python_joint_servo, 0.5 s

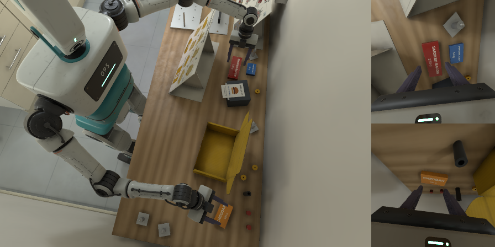R joints 39 22 -25 74 18 -64 21, 704 -287 857, 66 -4 -75, 6 100 0, 69. L joints 85 51 -108 45 116 -73 -97, 542 483 847, 2 -20 -98, 100 8 0, 80. Torso joints 389. Base. Camera 573 -269 1815, -16 30 -94, 93 37 -4
right.servo_j([0.676, 0.376, -0.428, 1.289, 0.312, -1.122, 0.373])
right.gripper.move(0.069)
left.servo_j([1.479, 0.898, -1.891, 0.777, 2.028, -1.276, -1.701])
left.gripper.move(0.080)
torso.move(0.389)
base.move(0.000, 0.000, 0.000)

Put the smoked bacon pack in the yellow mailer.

left.servo_j([1.353, 0.831, -1.850, 0.673, 2.047, -1.212, -1.754])
